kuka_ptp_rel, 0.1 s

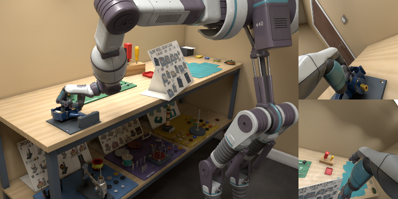R joints 120 21 -63 112 70 -114 81, 597 68 567, 0 0 -100, 100 0 0, 119, tips 21 -14 152, 30 130 154, 6 130 155. L joints 93 107 -125 117 -7 -77 136, 305 812 56, 15 51 -85, -23 -81 -53, 0, tips 29 -54 100, 26 -59 153, 8 -54 93. Torso joints 497. Base. Camera -923 989 584, 83 -42 -37, -44 -90 3

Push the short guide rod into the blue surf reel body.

L: PTP_REL {A1 -0.02, A2 0.02, A3 -0.01, A4 0.06, A5 -0.03, A6 -0.05, A7 0.02}
